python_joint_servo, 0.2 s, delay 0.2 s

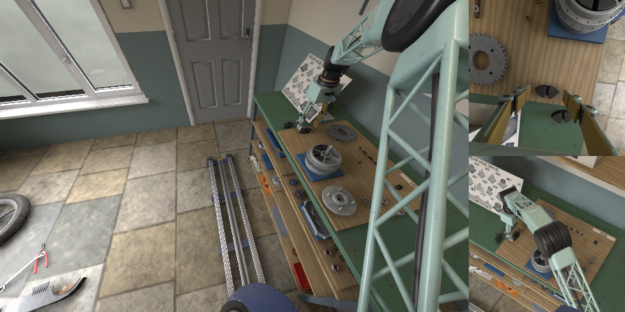R joints -38 52 69 0 59 152, 788 597 71, 0 0 -100, -92 39 0, 90. Torso joints 42. Camera 25 272 647, 38 52 -77, 81 -59 0
arm.servo_j([-0.669, 0.907, 1.209, -0.003, 1.026, 2.647])
arm.gripper.move(0.090)
torso.move(0.042)

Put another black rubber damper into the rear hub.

arm.servo_j([-0.669, 0.919, 1.220, -0.003, 1.002, 2.647])
